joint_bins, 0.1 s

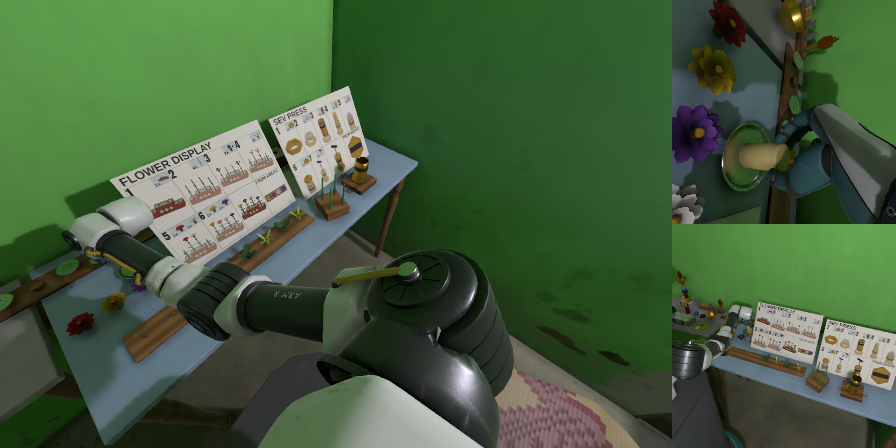R joints 54 -12 46 8 -55 -63, 729 -75 70, 40 -25 -88, 52 85 0, 31, tips 15 23 125, 24 69 126, 6 70 125, -10 40 65, -21 39 59. Torso joints 324. Base. Head -56 47. Camera 62 -67 645, 34 -57 -75, -83 -56 4

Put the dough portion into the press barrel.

128 127 138 126 118 130 41 128 128 128 127 127 128 128 127 128 128 128 127 129 128 127 128 128 128 128 128 128
